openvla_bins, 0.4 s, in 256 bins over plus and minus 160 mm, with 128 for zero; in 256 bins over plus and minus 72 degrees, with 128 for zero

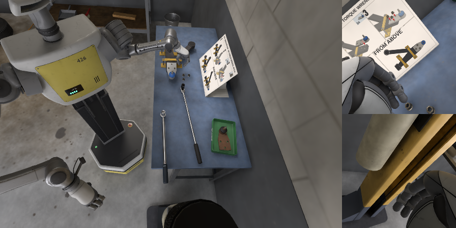R -354 381 770, -7 50 87, 76 59 -28, 43, tips 14 21 134, 25 81 135, 7 80 136, -11 81 131. L 83 -382 1236, -10 49 87, -99 -13 -4, 22, tips 15 -32 134, 26 -69 135, 7 -70 135, -11 -44 71. Base. Camera 1025, 7 -50 -87

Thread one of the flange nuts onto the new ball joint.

128 128 128 128 128 128 106 128 128 128 128 128 128 128 128 128 128 128 128 146 129 160 135 97 70 58 128 130 128 128 126 128 128 127 128 129 128 128 128 128 128
